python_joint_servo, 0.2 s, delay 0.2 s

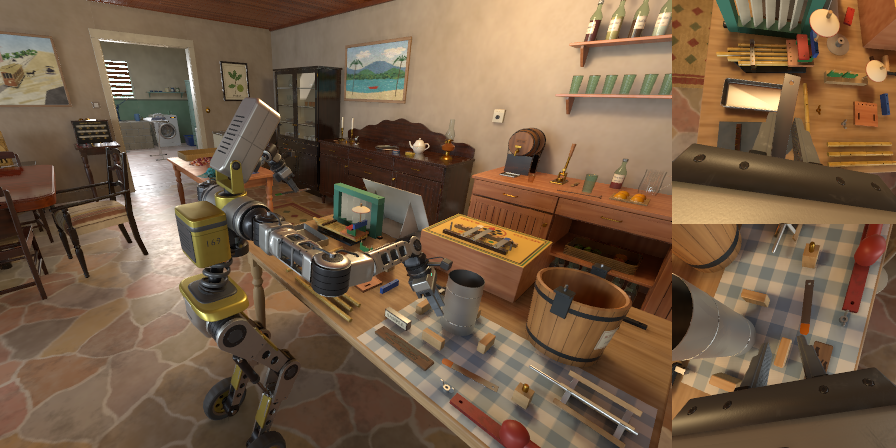R joints 86 97 -91 100 -121 73 72, 369 -626 155, 24 -48 -84, -89 -45 0, 37. L joints 85 52 -51 127 -101 103 56, 422 181 322, 53 -12 -84, -21 -98 0, 23. Torso joints 380. Base. Camera -368 -968 729, 62 68 -39, 74 -67 2
right.servo_j([1.497, 1.700, -1.580, 1.750, -2.116, 1.283, 1.257])
right.gripper.move(0.037)
left.servo_j([1.491, 0.899, -0.897, 2.211, -1.756, 1.798, 0.974])
left.gripper.move(0.023)
torso.move(0.380)
base.move(0.000, 0.000, 0.000)

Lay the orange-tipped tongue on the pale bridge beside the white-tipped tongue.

right.servo_j([1.420, 1.592, -1.610, 1.375, -2.093, 1.188, 1.309])
left.gripper.move(0.000)
